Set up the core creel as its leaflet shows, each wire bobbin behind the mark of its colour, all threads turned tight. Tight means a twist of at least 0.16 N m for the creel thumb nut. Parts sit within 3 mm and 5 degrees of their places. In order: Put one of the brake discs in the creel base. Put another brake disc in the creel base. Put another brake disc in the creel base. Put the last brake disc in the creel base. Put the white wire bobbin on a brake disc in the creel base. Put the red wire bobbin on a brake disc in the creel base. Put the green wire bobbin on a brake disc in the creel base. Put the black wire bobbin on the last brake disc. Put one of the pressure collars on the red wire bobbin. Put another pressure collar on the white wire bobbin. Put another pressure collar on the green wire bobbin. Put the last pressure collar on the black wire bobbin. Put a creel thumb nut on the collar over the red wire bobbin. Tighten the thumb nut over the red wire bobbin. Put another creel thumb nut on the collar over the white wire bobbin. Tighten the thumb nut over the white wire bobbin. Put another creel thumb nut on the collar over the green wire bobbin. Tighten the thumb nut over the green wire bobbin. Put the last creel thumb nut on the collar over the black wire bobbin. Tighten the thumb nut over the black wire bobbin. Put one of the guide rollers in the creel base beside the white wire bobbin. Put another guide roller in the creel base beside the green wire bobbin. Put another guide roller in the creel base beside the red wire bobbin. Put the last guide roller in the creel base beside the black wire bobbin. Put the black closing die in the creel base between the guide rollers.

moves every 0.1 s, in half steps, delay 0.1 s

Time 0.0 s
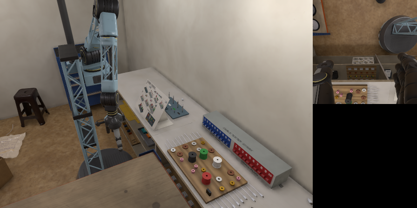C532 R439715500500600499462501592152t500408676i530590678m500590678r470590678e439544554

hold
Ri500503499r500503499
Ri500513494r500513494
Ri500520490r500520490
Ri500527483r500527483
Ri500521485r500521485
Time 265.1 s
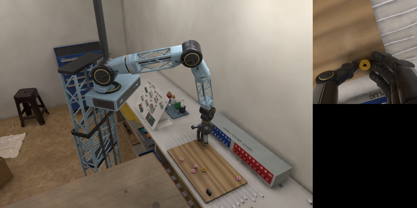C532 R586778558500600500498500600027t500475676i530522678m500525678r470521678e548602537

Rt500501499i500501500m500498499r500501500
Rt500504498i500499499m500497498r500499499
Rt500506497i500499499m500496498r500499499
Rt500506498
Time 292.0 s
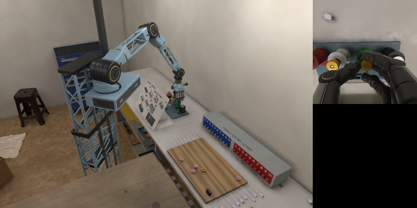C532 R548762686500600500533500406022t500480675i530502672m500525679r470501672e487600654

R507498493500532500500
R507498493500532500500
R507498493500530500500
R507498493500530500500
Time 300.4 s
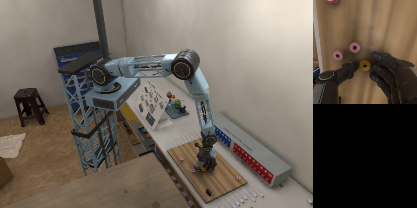C532 R574778493500600501587500548028t500474676i530524678m500525678r470524678e536600495

Rt500506498i500497499m500495499r500497499
hold
hold
R500490500t500504499r500499500
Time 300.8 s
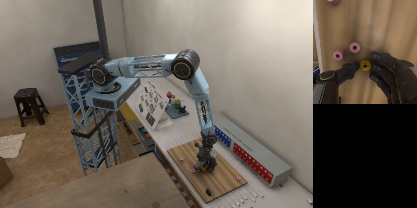C532 R574778493500600501588500548026t500476675i530521677m500525678r470522677e536600495

R500478500
R501456501m500494498
R500434506i500499500
R500408518500496500500m500493498
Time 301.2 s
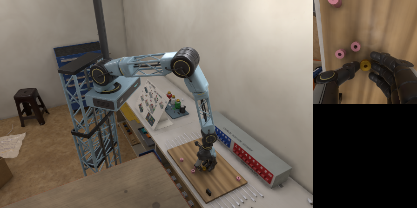C532 R575771493500600501588500548026t500476675i530521677m500525678r470521677e534592495

R496394534500490500500
R494396564500480500500
R493412590500468500500
R491438615501454501500
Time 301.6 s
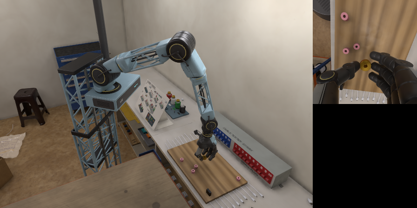C532 R573751503501600500582499557026t500476675i530520677m500525678r470521677e529573504

R489462627500444503500
R487482633499438501500
R488494637500434500500
R488498637501432501500
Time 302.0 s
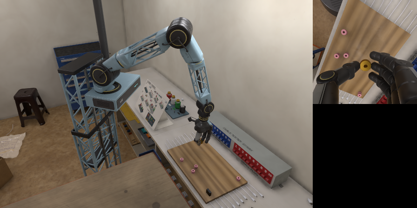C532 R571744533501600500547500588026t500476675i530520677m500525678r470521677e531567520

R487500635501434501500
R488500634501434501500
R488498637501434499500
R488498634501434499500
